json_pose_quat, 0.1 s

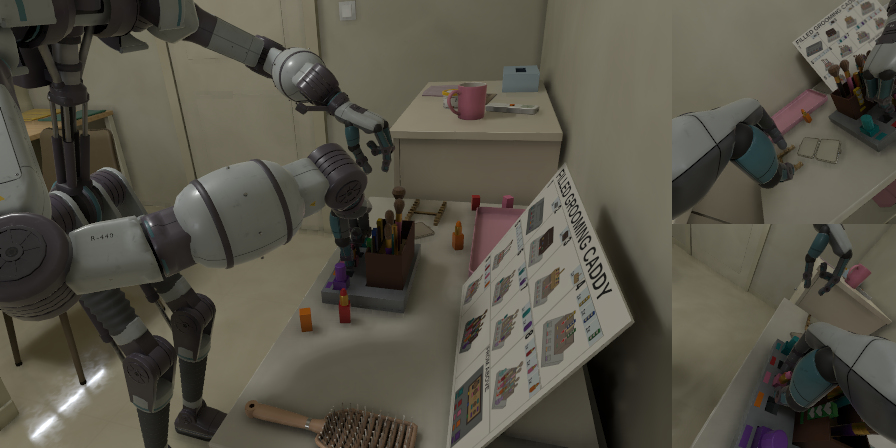R 606 -5 56, -1 4 -100, 3 100 4, 14, tips 21 34 153, 23 82 155, 9 56 91. L 592 267 153, 22 -4 -98, -96 17 -22, 14, tips 21 -34 153, 23 -82 154, 9 -54 92. Base. Camera 864 -794 528, -31 84 -44, 95 31 -7
{"right": {"position": [0.606, -0.005, 0.056], "rotation": [0.003, -0.017, -1.000, -0.018], "gripper": 0.014, "thumb": [0.021, 0.034, 0.153], "index": [0.023, 0.082, 0.155], "middle": [0.009, 0.056, 0.091]}, "left": {"position": [0.592, 0.267, 0.153], "rotation": [0.072, -0.637, 0.763, -0.085], "gripper": 0.014, "thumb": [0.021, -0.034, 0.153], "index": [0.023, -0.082, 0.154], "middle": [0.009, -0.054, 0.092]}, "base": [0.000, 0.000, 0.000]}

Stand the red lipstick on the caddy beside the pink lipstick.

{"right": {"position": [0.606, -0.005, 0.079], "index": [0.022, 0.082, 0.155], "middle": [0.009, 0.055, 0.092]}, "left": {"thumb": [0.021, -0.034, 0.152], "middle": [0.009, -0.054, 0.093]}}
